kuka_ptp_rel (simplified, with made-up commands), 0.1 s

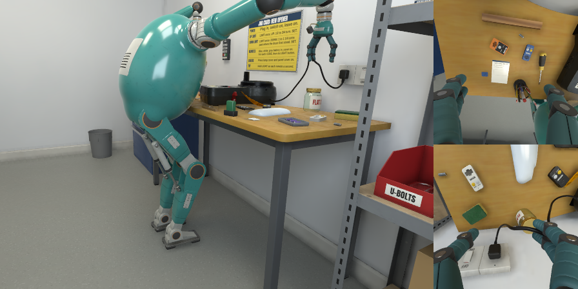R joints 101 106 -65 88 107 -91 -79, 484 -513 995, 13 5 -99, 5 100 5, 92, tips 0 -55 145, 12 54 147, -12 54 147. L joints -25 107 85 109 117 -115 127, 340 406 1082, 0 1 -100, 0 -100 -1, 126, tips 0 75 145, 12 -74 147, -12 -74 147. Torso joints 388. Base. Camera -532 -1382 936, 49 83 -26, 87 -50 3

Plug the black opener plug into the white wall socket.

R: PTP_REL {A1 -0.57, A2 0.04, A3 -0.21, A4 -3.03, A5 2.93, A6 -0.23, A7 -2.65}
R: GRIP(94.2)
